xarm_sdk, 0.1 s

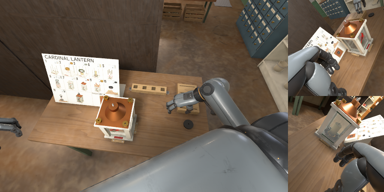R 321 -303 989, 0 1 -100, 49 87 1, 68, tips 17 4 124, 27 89 124, 6 89 125, -13 40 67. L 385 329 1168, -1 1 -100, -50 87 1, 45, tips 17 -16 123, 26 -77 125, 6 -77 125, -13 -40 66. Base. Head -23 57. Camera 114 -27 1595, 50 -21 -84, -39 -92 0
right.set_servo_cartesian([321.2, -303.0, 989.4, 179.3, -0.3, 150.4])
right.set_gripper_position(602)
right.move_thumb(16.7, 4.5, 123.5)
right.move_index(27.4, 88.8, 124.3)
right.move_middle(5.6, 89.0, 124.6)
right.move_ring(-13.1, 40.5, 66.9)
left.set_servo_cartesian([384.9, 329.1, 1167.8, 179.6, -0.1, -150.1])
left.set_gripper_position(394)
left.move_thumb(16.9, -16.2, 123.4)
left.move_index(26.3, -77.2, 124.8)
left.move_middle(5.6, -77.2, 124.8)
left.move_ring(-13.1, -40.3, 66.4)
base.move(0.0, 0.0, 0.0)
head.move(-23.0, 57.3)

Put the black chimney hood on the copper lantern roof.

right.set_servo_cartesian([296.0, -336.9, 944.3, 179.8, -0.3, 151.9])
right.set_gripper_position(603)
right.move_thumb(16.7, 4.9, 123.4)
right.move_index(27.9, 88.9, 124.3)
right.move_middle(5.6, 89.2, 124.6)
right.move_ring(-13.2, 40.5, 67.0)
left.set_servo_cartesian([385.2, 329.0, 1167.7, 179.6, -0.1, -150.1])
left.move_thumb(16.8, -16.3, 123.4)
left.move_index(26.8, -77.0, 124.8)
left.move_middle(5.6, -77.1, 124.8)
left.move_ring(-13.3, -40.2, 66.2)
base.move(-0.1, 0.0, 0.0)
